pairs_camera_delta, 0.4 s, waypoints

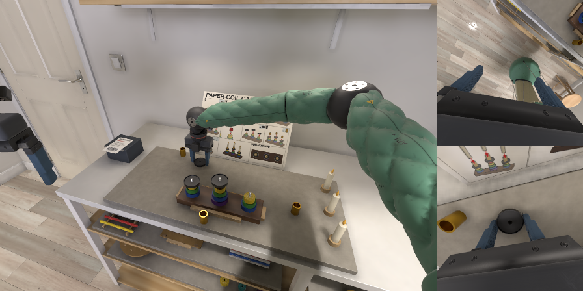R -81 67 900, 0 84 55, 95 17 -25, 55. L -374 60 378, 0 83 55, 100 -2 3, 110. Camera 586, 0 -83 -55

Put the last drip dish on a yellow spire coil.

R: position x=+26 y=-19 z=-57 grip=-10 | L: position x=+0 y=+0 z=+0
